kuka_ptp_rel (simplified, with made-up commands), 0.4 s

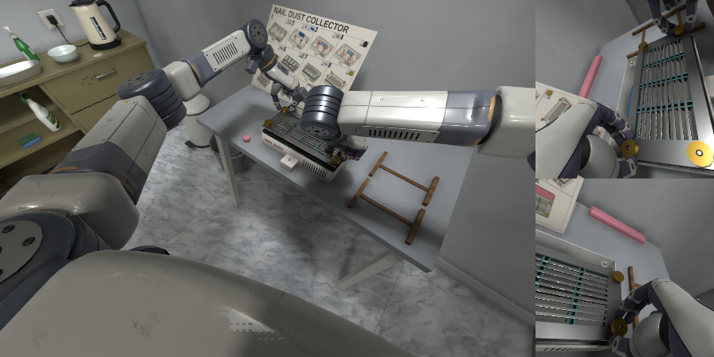R joints 99 7 -106 96 68 -99 129, 535 1 94, 1 -1 -100, 76 -65 2, 22, tips 16 28 125, 24 65 126, 6 66 125, -10 41 62, -22 40 56. L joints 80 31 -72 48 108 -75 -63, 694 210 94, 0 -1 -100, -25 97 -1, 21, tips 14 -29 124, 24 -64 126, 6 -64 125, -10 -42 58, -22 -41 53. Torso joints 599. Base. Head 23 54. Camera 117 29 520, 54 23 -81, 39 -92 0

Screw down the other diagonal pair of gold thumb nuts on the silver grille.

R: PTP_REL {A1 1.20, A2 11.16, A3 -1.10, A4 10.57, A5 -9.89, A6 21.22, A7 -28.86}
R: GRIP(35.6)
R: SET_thumb({thumb_x -0.4, thumb_y -5.5, thumb_z -0.9})
R: SET_index({index_x 0.1, index_y 6.4, index_z -1.1})
R: SET_middle({middle_x 0.0, middle_y 4.2, middle_z -0.1})
R: SET_ring({ring_x 0.1, ring_y 0.6, ring_z 2.0})
R: SET_little({little_x -0.7, little_y 0.5, little_z 1.3})
L: PTP_REL {A1 3.45, A2 9.08, A3 -10.79, A4 22.44, A5 -21.92, A6 18.81, A7 55.71}
L: GRIP(34.4)
L: SET_thumb({thumb_x 0.7, thumb_y 5.3, thumb_z 1.0})
L: SET_index({index_x 0.1, index_y -5.7, index_z 0.0})
L: SET_middle({middle_x 0.0, middle_y -6.3, middle_z -0.1})
L: SET_ring({ring_x 0.1, ring_y 2.8, ring_z 5.0})
L: SET_little({little_x 0.3, little_y 2.6, little_z 3.6})
SET_torso({t1 -1.3})
